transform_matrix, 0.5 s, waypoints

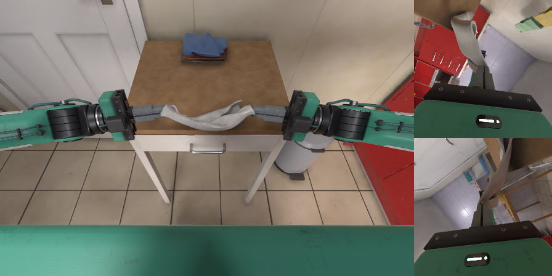R 447 -120 921, 17 99 0, -34 6 -94, 3. L 444 109 926, 16 -99 1, 35 6 93, 2. Base. Head 0 56. Camera 125 0 1289, 56 0 -83, 0 -100 0
right matrix: 0.924 -0.343 0.167 0.447 -0.157 0.058 0.986 -0.120 -0.348 -0.938 -0.001 0.921; gripper: 0.003
left matrix: 0.923 0.350 0.159 0.444 0.146 0.065 -0.987 0.109 -0.356 0.935 0.008 0.926; gripper: 0.002
base: 0.000 0.000 0.000
head: 0.001 0.977

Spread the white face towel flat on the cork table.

right matrix: 0.994 -0.088 0.062 0.452 -0.062 0.006 0.998 -0.120 -0.088 -0.996 0.001 0.938; gripper: 0.000
left matrix: 0.994 0.092 0.053 0.448 0.052 0.011 -0.999 0.109 -0.092 0.996 0.006 0.943; gripper: 0.000
head: 0.001 0.976
